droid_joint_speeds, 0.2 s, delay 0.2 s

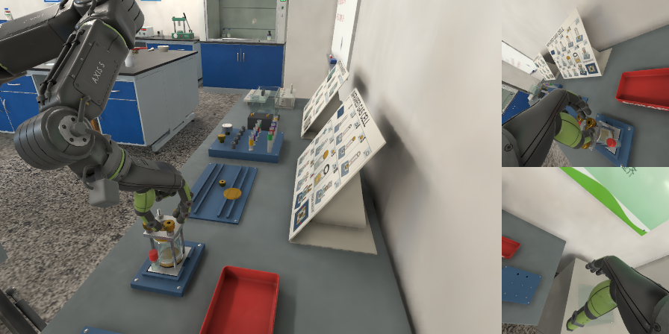R joints 116 37 -76 95 82 -98 56, 501 -150 424, 0 0 -100, 100 0 0, 96, tips 15 -12 123, 21 106 124, 4 106 125, -13 107 122, -28 104 102. L joints 114 29 -127 105 78 -94 133, 484 244 141, -7 13 -99, -44 -89 -8, 25, tips 15 -27 124, 24 -66 125, 7 -67 125, -10 -41 66, -21 -38 59. Torso joints 453. Base. Camera 787 -55 467, -38 79 -48, 90 44 1

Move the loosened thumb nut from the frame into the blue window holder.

[0.00, 0.00, 0.00, 0.00, 0.00, 0.00, 0.00, 0.00, 0.000, 0.000, 0.000, 0.000, 0.000, 0.000, 0.000, 0.000, 0.000, 0.000, 0.000, 0.000, 0.000, 0.000, 0.000, -0.06, 0.99, 0.10, 0.53, -0.98, 1.12, -1.85, 0.74, 0.000, 0.000, 0.000, 0.000, 0.000, 0.000, 0.000, 0.000, 0.000, 0.000, 0.000, 0.000, 0.000, 0.000, 0.000, 0.000, 0.000, 0.000, 0.00]
